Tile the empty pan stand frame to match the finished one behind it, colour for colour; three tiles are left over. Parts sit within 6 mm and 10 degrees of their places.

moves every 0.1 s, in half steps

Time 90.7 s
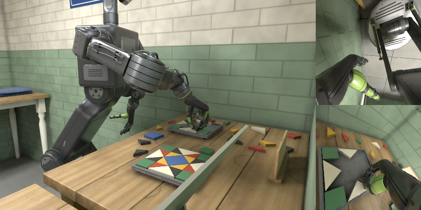C512 R540570471500600500599500516017t516531624i524562625m506564625r490543556l478542551e491510394 L442596557411546502454414479096t515512623i521394624m504394625r487393622l472396602e405533577

Rt500503500i500499500m500499500
Rt499499500i500501500m500501500
Rt499497500i500503500m500503500
Rt499495500i500505500m500505500
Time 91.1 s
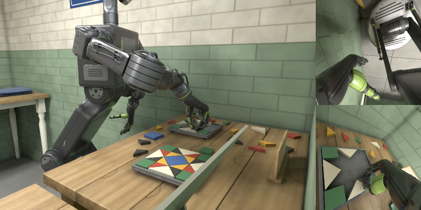C512 R540570471500600500599500516021t515529624i524565625m506566625r490543556l478542551e491510393 L442596557411546502454414479096t515512623i521394624m504394625r487393622l472396602e405533577

Rt499494500i500506500m500505500r500498504l500499504
Rt500494500m500502500r500499504l500499503
Rt500494500i499502500r500498507l501498506
Rl500500503
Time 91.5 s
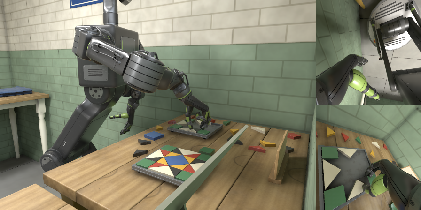C512 R540570470500600500599500516031t515523624i524570626m506570625r490541562l478540555e491510393 L442596557411546502454414479096t515512623i521394624m504394625r487393622l472396602e405533577

Ri500499500r500500504l500500503
Rr500500502l500500502
Rt500499500r500500502
Rt500500501
Rt500501500r500500502l501500501
Rr500500501
R502498500
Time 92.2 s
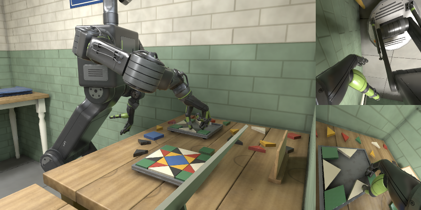C512 R540570471500600500599500516031t515523624i524569626m506569625r490540566l479540559e491510393 L442596557411546502454414479096t515512623i521394624m504394625r487393622l472396602e405533577

R502492500t500501500l500499501
R504484499t500499500i500502500m500501500e504486499
R512484491500494500500t500499500e501478494
R524490480500486500500
